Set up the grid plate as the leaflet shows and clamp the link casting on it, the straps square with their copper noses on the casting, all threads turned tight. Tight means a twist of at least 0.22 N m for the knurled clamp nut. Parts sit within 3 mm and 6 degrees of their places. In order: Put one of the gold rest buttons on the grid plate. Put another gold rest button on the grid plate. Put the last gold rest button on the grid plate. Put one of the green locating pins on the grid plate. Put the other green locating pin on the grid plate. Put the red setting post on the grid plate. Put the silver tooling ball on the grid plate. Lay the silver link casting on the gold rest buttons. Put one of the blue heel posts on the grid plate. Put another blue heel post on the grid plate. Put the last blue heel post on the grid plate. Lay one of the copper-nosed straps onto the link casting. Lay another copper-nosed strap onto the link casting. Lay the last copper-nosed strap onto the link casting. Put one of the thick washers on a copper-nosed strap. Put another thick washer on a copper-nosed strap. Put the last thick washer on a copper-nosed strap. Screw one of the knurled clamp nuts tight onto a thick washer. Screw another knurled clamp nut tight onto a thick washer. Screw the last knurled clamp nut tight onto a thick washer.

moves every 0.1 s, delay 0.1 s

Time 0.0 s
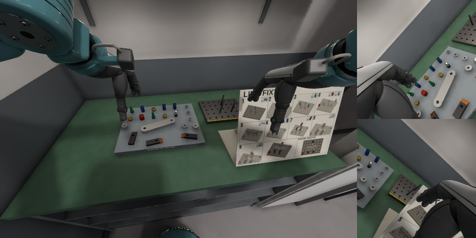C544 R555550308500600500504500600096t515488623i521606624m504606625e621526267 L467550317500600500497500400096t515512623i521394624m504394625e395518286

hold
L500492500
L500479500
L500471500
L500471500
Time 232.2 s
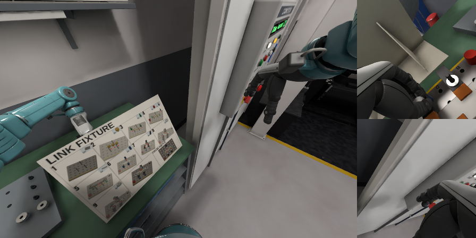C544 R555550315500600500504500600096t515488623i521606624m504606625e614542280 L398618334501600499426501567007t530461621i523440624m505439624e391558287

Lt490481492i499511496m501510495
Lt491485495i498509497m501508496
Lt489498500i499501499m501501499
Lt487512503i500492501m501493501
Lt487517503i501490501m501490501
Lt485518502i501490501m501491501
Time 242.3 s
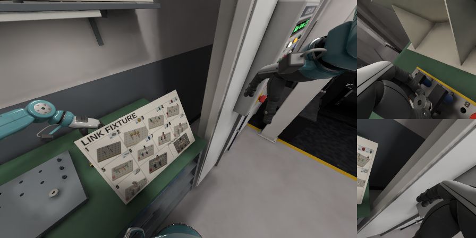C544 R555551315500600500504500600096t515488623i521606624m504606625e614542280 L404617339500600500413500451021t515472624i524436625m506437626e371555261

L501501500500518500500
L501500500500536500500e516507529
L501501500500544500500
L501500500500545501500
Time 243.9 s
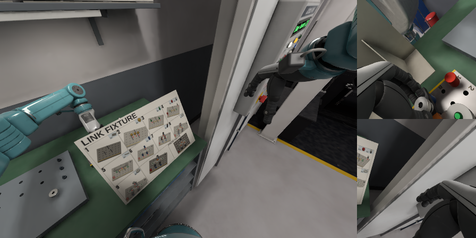C544 R555551315500600500504500600096t515488623i521606624m504606625e615542279 L406617337499600501429499570025t516478625i523437625m506439625e394557289

L518500499500497499500t500495499i500496501m500496501
L516500495500497500500t500493499i500496500m500496500
L510501489500497500500t502495499i500494500m500492500
L505500485499496499500
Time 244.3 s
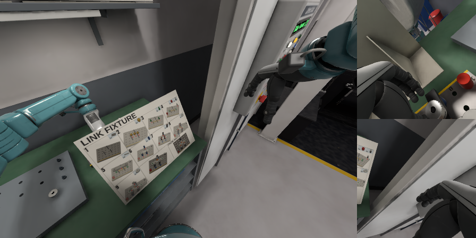C544 R555551315500600500504500600096t515488623i521606624m504606625e614542279 L412617336499600501426499568034t512482625i524432625m506434625e393558288

L498500484499496499500i500496500
L492500486499496500500t506497500
L486500491500495501500t510498500
L482500497500495501500t512502501
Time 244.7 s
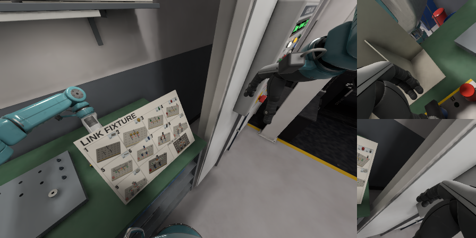C544 R555551315500600500504500600096t515488623i521606624m504606625e614542279 L412617331500600500424500565030t509473623i524428625m506428625e387558283

L483501505500495500500t509508502
L488502512500496500500t505511502
L496502515500496500500t500512502
L502500515500496500500t497509501
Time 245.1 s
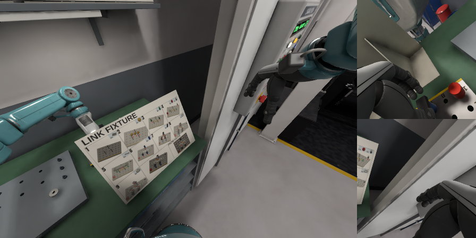C544 R555551315500600500504500600096t515488623i521606624m504606625e614542280 L406617334500600500420500560034t523477624i524428625m506428625e387558282

L507500512500497500500
L511500509500497500500t494502500
L514500504500497500500t493498500
L515499499501497500500t493495499
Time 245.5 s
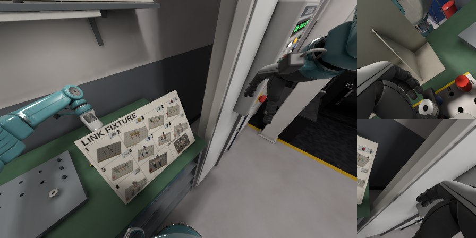C544 R555551315500600500504500600096t515488623i521606624m504606625e614542280 L410617338500600500416500555047t519489625i524428625m506428625e391558286

L513500493501497500500t494491499
L509500488500496500500t498488499
L503500485499496500500t502487499
L495500485499496500500t507487500
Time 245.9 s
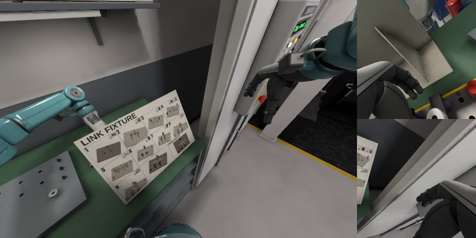C544 R555551315500600500504500600096t515488623i521606624m504606625e614542279 L414617335500600501414499551040t507482624i524428625m506428625e387559282

L488500489499496499500t509491500e488496488
L484501494500495500500t512496501
L483501502500495500500t511504501
L485502508500496500500t507509502
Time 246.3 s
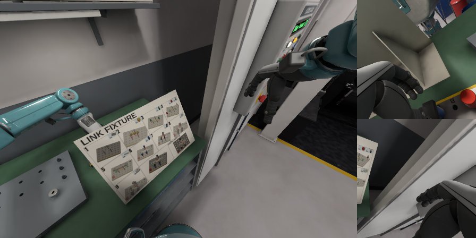C544 R555550315500600500504500600096t515488623i521606624m504606625e614542280 L409616333500600500412500547022t517465622i524428625m506428625e383558279

L491502513500496500500t503515503
L497502516500496500500t498518503
L504502515500496500500t494517503
L510501513501497500500t493512502
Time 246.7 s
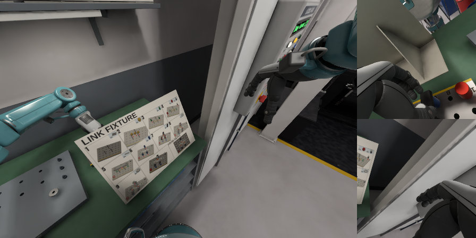C544 R555550315500600500504500600096t515488623i521606624m504606625e614542280 L407617337500600500409500542036t526478624i524428625m506428625e386558282

L514500508501497500500t492505501
L516499502500497500500t491499500
L514500495500497500500t492494499
L511500490500496500500t494489499
